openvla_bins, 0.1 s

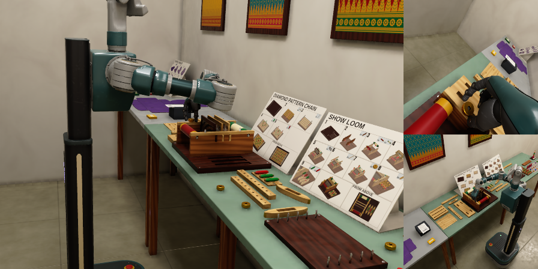R -49 -74 1911, -5 97 25, -56 -23 79, 10, tips 0 29 125, 30 64 126, 6 44 69, -10 42 62, -22 40 56. Base. Camera 1348, 5 -97 -25

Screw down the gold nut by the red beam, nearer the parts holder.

128 128 128 128 128 128 0 131 132 127 125 125 126 128 128 128 128 128 128 128 128 128 128 128 128
